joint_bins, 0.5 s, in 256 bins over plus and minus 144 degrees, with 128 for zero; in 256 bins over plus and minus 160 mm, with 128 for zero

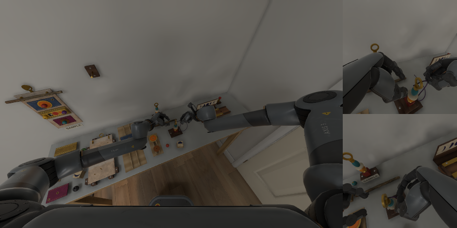R joints 74 55 -113 99 32 -15 141, 573 -61 121, -15 69 -71, 88 -23 -41, 0, tips 18 39 108, 24 50 109, 6 44 65, -13 42 58. L joints 26 48 -65 103 -7 -28 124, 558 26 139, 14 -71 -69, -98 -19 -1, 9, tips 17 -29 124, 25 -64 125, 6 -43 75, -13 -40 67. Torso joints 758. Base. Head 0 50. Camera 127 0 729, 64 0 -77, 0 -100 0

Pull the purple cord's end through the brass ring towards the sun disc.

131 132 125 130 131 131 125 0 128 128 128 128 128 128 128 128 128 128 128 128 128 128 128 128 128 128 128 23 128 128 128 128 128 128 128 128 128 128 128 128 128 128 128 128 128 128
